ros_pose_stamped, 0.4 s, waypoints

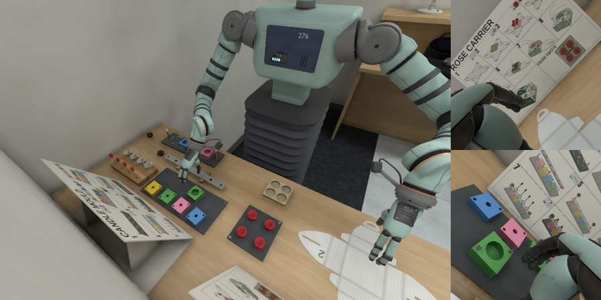R 467 -175 863, -1 -1 -100, 100 -9 -1, 57, tips 13 5 105, 18 74 105, 3 74 106. L 450 401 981, 0 0 -100, -100 0 0, 81, tips 13 10 103, 18 -89 104, 3 -89 105. Base. Camera 813 236 1467, -60 -43 -67, -56 83 -3
right_pose: {position: {x: 0.4670, y: -0.1753, z: 0.8629}, orientation: {x: -0.740, y: -0.673, z: 0.006, w: 0.000}}
right_gripper: {position: 0.0568}
right_thumb: {thumb_x: 0.0128, thumb_y: 0.0045, thumb_z: 0.1046}
right_index: {index_x: 0.0179, index_y: 0.0739, index_z: 0.1055}
right_middle: {middle_x: 0.0030, middle_y: 0.0739, middle_z: 0.1058}
left_pose: {position: {x: 0.4501, y: 0.4008, z: 0.9815}, orientation: {x: 0.707, y: -0.707, z: -0.001, w: 0.001}}
left_gripper: {position: 0.0806}
left_thumb: {thumb_x: 0.0127, thumb_y: 0.0103, thumb_z: 0.1033}
left_index: {index_x: 0.0178, index_y: -0.0890, index_z: 0.1043}
left_middle: {middle_x: 0.0034, middle_y: -0.0895, middle_z: 0.1053}
base: {forward: 0.0000, left: 0.0000, turn_left: 0.000}

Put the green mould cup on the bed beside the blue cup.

right_pose: {position: {x: 0.5003, y: -0.1367, z: 0.8575}, orientation: {x: -0.748, y: -0.664, z: 0.000, w: -0.001}}
right_thumb: {thumb_x: 0.0130, thumb_y: 0.0048, thumb_z: 0.1047}
right_index: {index_x: 0.0179, index_y: 0.0741, index_z: 0.1054}
right_middle: {middle_x: 0.0030, middle_y: 0.0740, middle_z: 0.1058}
left_pose: {position: {x: 0.4499, y: 0.4012, z: 0.9814}, orientation: {x: 0.707, y: -0.707, z: 0.000, w: 0.001}}
